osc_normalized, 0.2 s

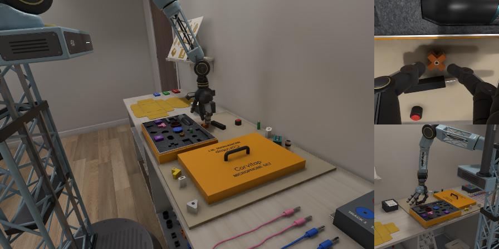R 648 293 818, 0 2 -100, -10 99 2, 38, tips 0 -32 176, 30 122 159, 0 29 178, -30 125 157. Base. Camera 353 -745 1242, 17 91 -39, 97 -22 -9

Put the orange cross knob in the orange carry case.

[-0.003, 0.001, -0.083, 0.000, 0.000, 0.000, 0.54, 0.000, 0.011, -0.004, 0.000, 0.000, 0.000, 0.000, -0.018, 0.000, 0.000, 0.000, 0.000, 0.000, 0.000, 0.000]
